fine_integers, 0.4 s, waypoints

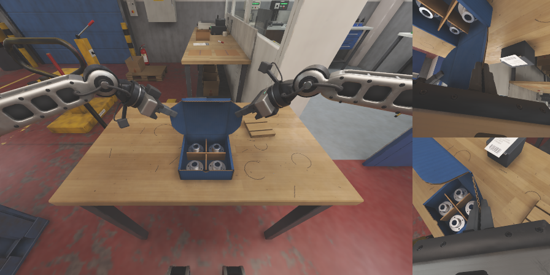R 520 -116 192, 40 59 -70, 83 -55 1, 2. L 520 117 191, 39 -59 -70, 84 55 1, 2. Base. Head 0 45. Camera 121 0 469, 71 0 -71, 0 -100 0
51956,-11646,19175,-22950,-12329,-9687,217,52008,11723,19144,11414,21114,-4703,215,0,0,0,1,7839

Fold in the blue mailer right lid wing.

50782,-10378,19109,-26202,-7601,-10734,46,50857,10455,19171,6781,22781,-2732,0,13,0,0,10,7835
